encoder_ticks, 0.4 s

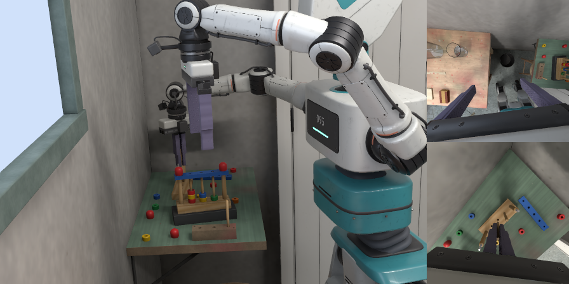R joints 110 76 -117 64 -82 85 -123, 426 -625 110, 0 0 -100, -94 -34 0, 7. L joints 144 13 -125 65 -36 99 -141, 474 121 415, 0 0 -100, 0 -100 0, 128. Torso joints 385. Base. Camera 674 1291 750, -18 -94 -28, -98 21 -6
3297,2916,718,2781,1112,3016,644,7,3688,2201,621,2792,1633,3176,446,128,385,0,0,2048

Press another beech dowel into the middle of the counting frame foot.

3267,2916,714,2783,1121,2980,642,0,3687,2201,621,2791,1633,3176,446,128,385,0,0,2048
